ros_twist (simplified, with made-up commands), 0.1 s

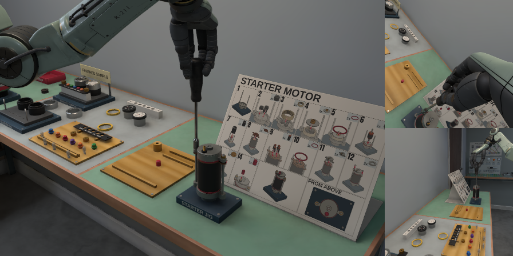R 664 126 331, 0 0 -100, 20 98 0, 14, tips 21 52 148, 28 78 152, 5 90 152, -16 63 144. Base. Camera 764 -689 580, -10 90 -42, 99 11 -1

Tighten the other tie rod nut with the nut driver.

twist: {linear: {x: 0.000, y: 0.000, z: 0.000}, angular: {x: 0.00, y: 0.00, z: 0.00}}
gripper: {position: 0.000}
thumb: {thumb_x: 0.000, thumb_y: 0.000, thumb_z: 0.000}
index: {index_x: 0.000, index_y: 0.000, index_z: 0.000}
middle: {middle_x: 0.000, middle_y: 0.000, middle_z: 0.000}
ring: {ring_x: 0.000, ring_y: 0.000, ring_z: 0.000}
cmd_vel: {linear: {x: 0.000, y: 0.000}, angular: {z: 0.00}}
